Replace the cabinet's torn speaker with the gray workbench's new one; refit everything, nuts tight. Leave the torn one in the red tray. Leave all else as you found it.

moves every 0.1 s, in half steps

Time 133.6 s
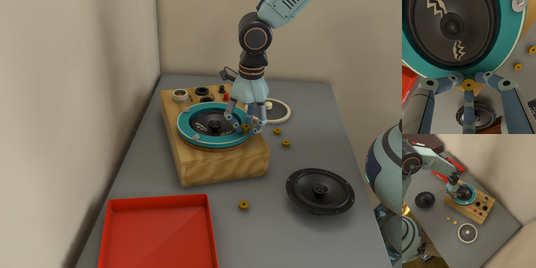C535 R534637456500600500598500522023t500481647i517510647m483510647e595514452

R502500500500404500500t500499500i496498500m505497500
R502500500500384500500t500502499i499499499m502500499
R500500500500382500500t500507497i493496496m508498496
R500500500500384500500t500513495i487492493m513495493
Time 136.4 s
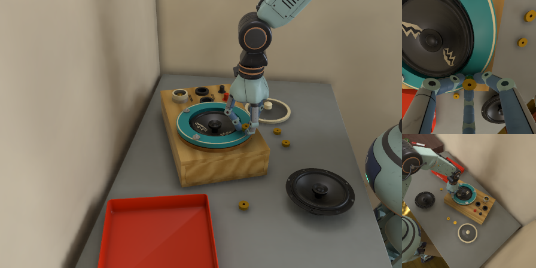C535 R534637456500600500596500473018t500483646i516508646m486508646e595514452

hold
R502498502500506500500t500510495i487492493m512496494
R502498502500518500500t500503499i496497498m504499498
R502498502500556500500t500499500i501500500m499500500
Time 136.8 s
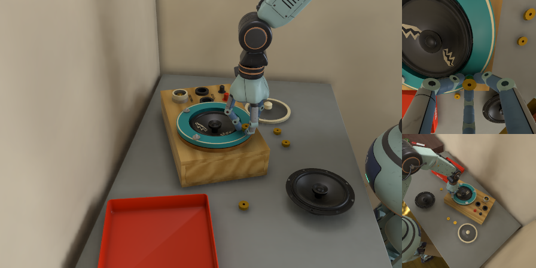C535 R534637456500600500595500468019t500483646i516508646m485508646e595514452

R502498502500596500500t500497500i503502500m497501500
R502498500500614498500t500496500i504502500m496502500
R502500500500620498500
R500500500500620500500t500498500i501501500
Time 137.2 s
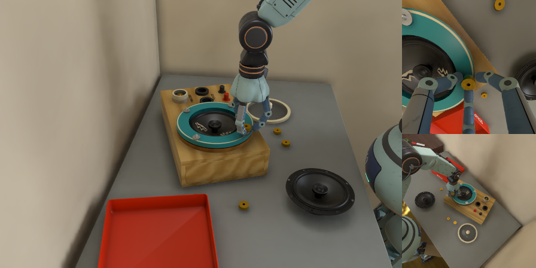C535 R534636456500600500543500410027t500478647i520510646m481510646e595513452

R500500500500616500500t500498500i500501500m499501500
R500500500500618500500i500501500m499501500
R500500500500618500500
R500500500500616500500
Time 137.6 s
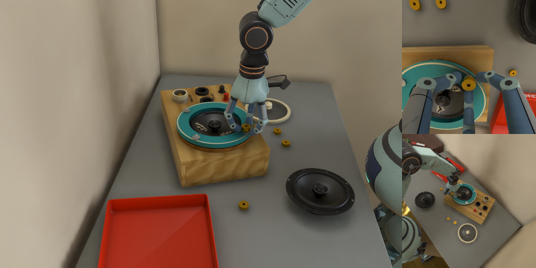C535 R534636456500600500456500410030t500477647i520511646m480511646e596513452

R500500500500618498500
R500500500500618498500
R500500500500618500500m500501500
R500500500500616502500
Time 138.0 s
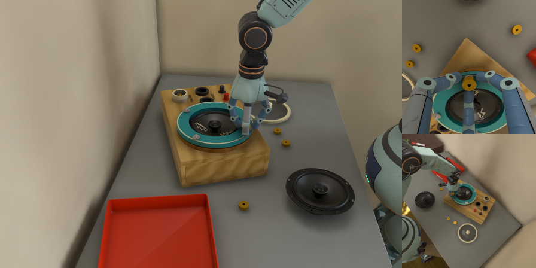C535 R534636456500600500403500477030t500477647i520511646m480511646e595513452

R500500500500618500500
R500500500500618500500
R500500500500620500500
R500498500500618500500
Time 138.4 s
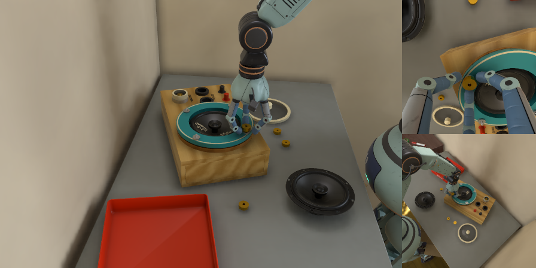C535 R534636456500600500422500562031t500477647i520511646m480512646e595513452

R500498500500618500500
R500500500500616500500
R500500500500616502500
R500500500500620502500
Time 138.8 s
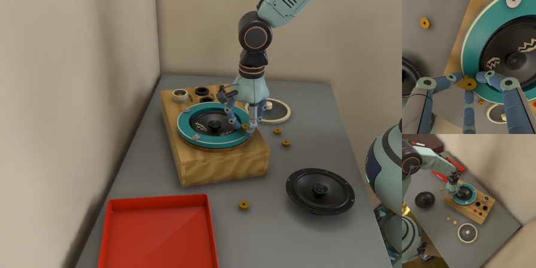C535 R534636456500600500499500600031t500477647i520511646m480512646e596513452

R500500500500620500500
R500500500500616500500
R500500500500618500500
R500500500500618500500
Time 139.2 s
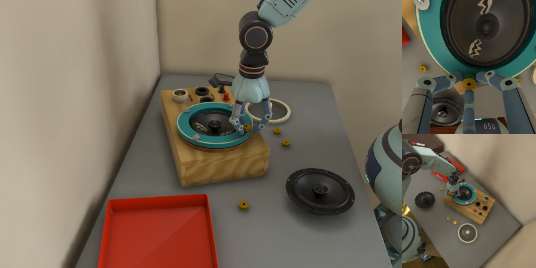C535 R534636456500600500578500563031t500477647i520511646m480512646e596513452

R500500500500608500500
R500500500500566500500
hold
hold
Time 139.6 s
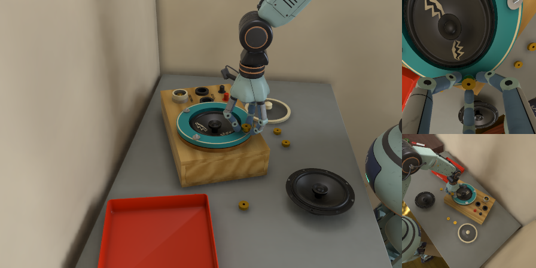C535 R534636456500600500599500515031t500477647i520511646m480512646e596513452

R500500500500500500500
hold
Rt500506500i496498500m503498500
R500500500500498500500
R500500500500496500500t500506500i496498500m503498500
R500500500500492500500t500500499i496498500m504498500
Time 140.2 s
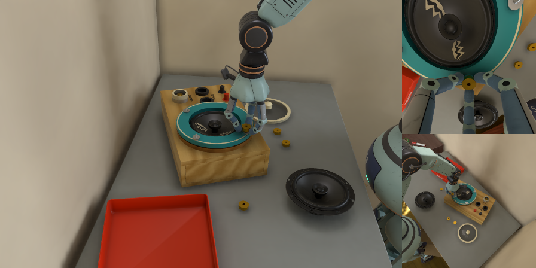C535 R534636456500600500599500516023t500481647i517510647m483510646e596513452

R500500500500482500500i496498500m504498500
R500500500500444500500i500499500m501499500
R500500500500404500500t500506499i496497498m504498498
R500500500500386500500t500510497i491494495m509496495
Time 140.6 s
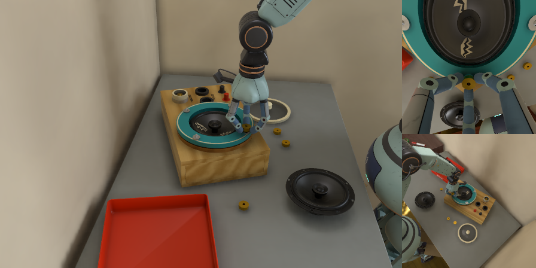C535 R534636456500600500583500556021t500481646i516510647m484509647e596513452

R500500500500386500500t500512496i487492493m512494494
R500500500500382500500
R500500500500382500500m511494494
R500500500500384500500t500509496i488491493
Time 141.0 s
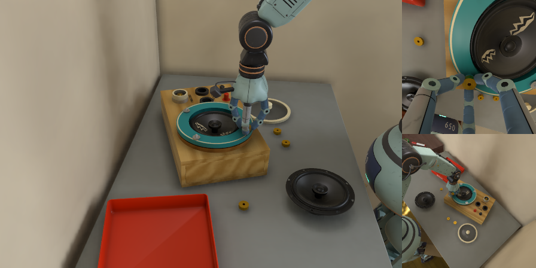C535 R534636456500600500511500599019t500483646i514510647m485508646e596513452

R500500500500382500500
R500500500500382500500
R500500500500382500500
R500500500500384500500
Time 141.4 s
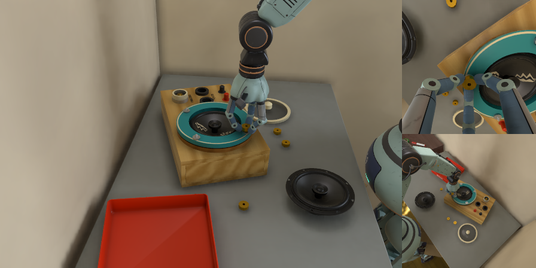C535 R534636456500600500428500570019t500483646i514510646m485508646e596513452

R500500500500384500500
R500500498500384500500
R500500498500382500500
R500500500500384500500i489491493m512495494
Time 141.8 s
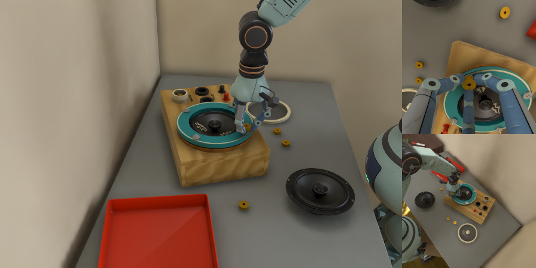C535 R534636456500600500401500489019t500483646i514510646m484508646e596513452

R500500500500382500500
R502500498500382500500
R502500498502384500500
R500500500502384500500
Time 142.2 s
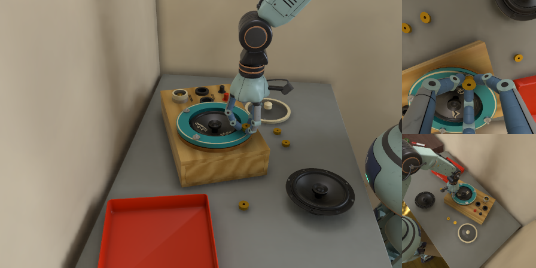C535 R534636456500600500446500416019t500483646i514510646m484509646e596513452

R502500500500382500500
R502500500500382500500
R502500500500384500500t500510495i490491494m513496494
R502500498500380500500
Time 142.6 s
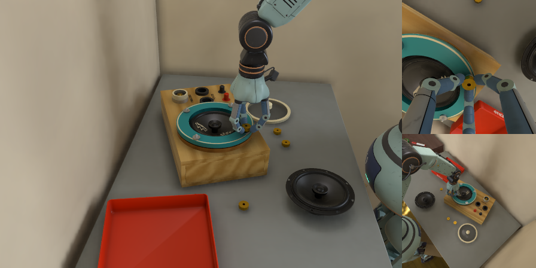C535 R534636456500600500532500405019t500483646i514510646m484509646e596513452

R502500500500382500500
R502500500500384500500
R502500500500390500500
R502500500500430500500
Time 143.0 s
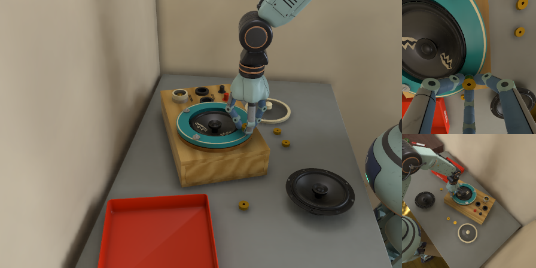C535 R534636456500600500593500464019t500483646i514510646m485509646e596513452

hold
hold
hold
R502500500500504500500t500505498i495496498m506498498
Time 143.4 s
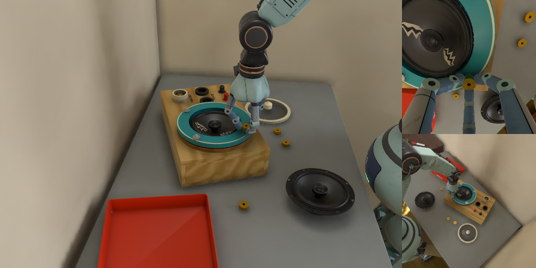C535 R534636456500600500596500473019t500483646i514510646m485509646e596513452

R500500500500516500500t500501500i499500500m501500500
R500500500500556498500t500498500i502501500m498501500
R502500500500596498500t500496500i503502500m496502500
R502502500500614500500
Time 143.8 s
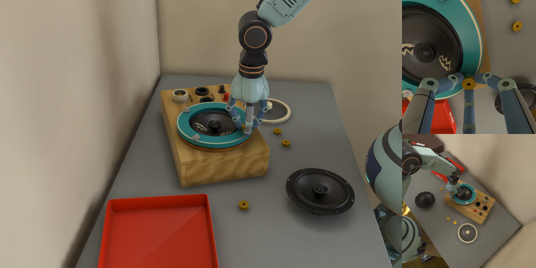C535 R534636456500600500578500437024t500480647i516511647m483510646e596513452

R500500500500618500500m498501500
R500498500500616500500t500498500i502501500
R500500500500616500500m499500500
R500500500500616500500i502500500
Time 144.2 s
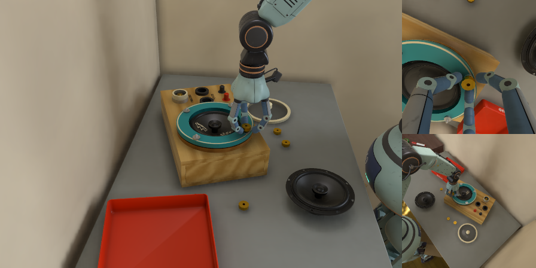C535 R534636456500600500501500400029t500477647i519512647m481511646e596513452

R500500500500620500500
R500500500500618500500
R500500500500618500500
R500500500500616500500
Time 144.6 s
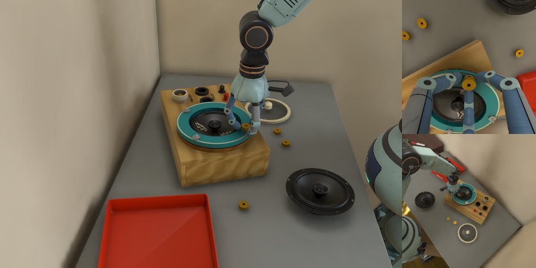C535 R534636456500600500422500437030t500477647i520512647m480511646e596513452

R500500500500618500500
R500500500500620500500
R500500500498620500500
R500500500498618500500
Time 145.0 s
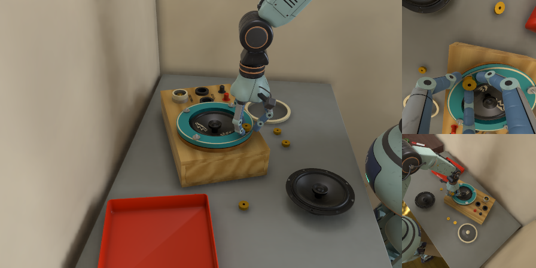C535 R534636456500600500403500523030t500477647i520512647m480511646e596513452

R500500500500616500500
R500500500500616500500
R500500500500616500500
R500500500500616500500
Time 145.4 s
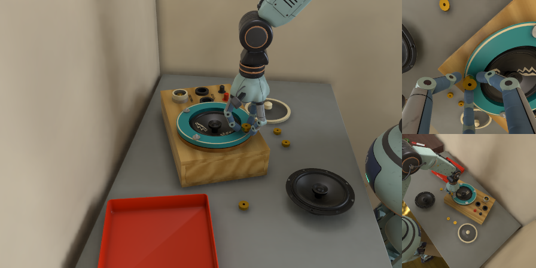C535 R534636456500600500456500590030t500477647i520512647m480511646e596513452

R500500500500618500500
R500500500500616500500
R500498500500616500500
R500498500500616500500
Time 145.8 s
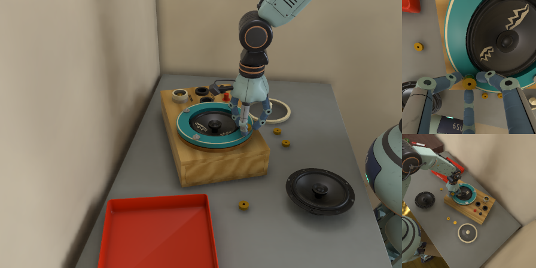C535 R534636456500600500542500591030t500477647i520512647m480511646e596513452

R500500500500620500500
R500500500500616500500
R500500500500610500500
R500500500500568500500
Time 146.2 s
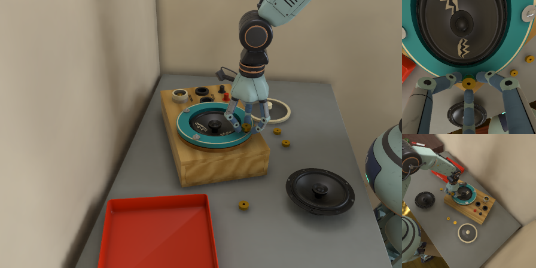C535 R534636456500600500597500526030t500477647i520512647m480511646e596513452

R500500500500524500500
hold
hold
Rt500505500i495497500m504498500
R500500500500496500500
